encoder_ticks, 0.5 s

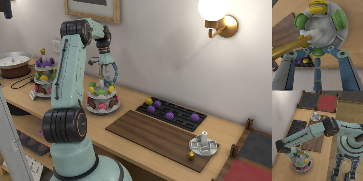R joints 61 42 67 -3 82 -10, 224 -506 996, -29 14 -95, 60 -75 -29, 32, tips 0 -24 147, 21 12 147, -21 12 147. Torso joints 263. Base. Camera -681 469 1656, 53 -70 -48, -80 -59 -1
2739,2530,2806,2009,2982,1932,32,0,-24,147,21,12,147,-21,12,147,263,0,0,2048

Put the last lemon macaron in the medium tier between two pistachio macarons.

2779,2519,2770,2048,3030,2027,32,0,-24,146,20,12,147,-21,12,146,263,0,0,2048
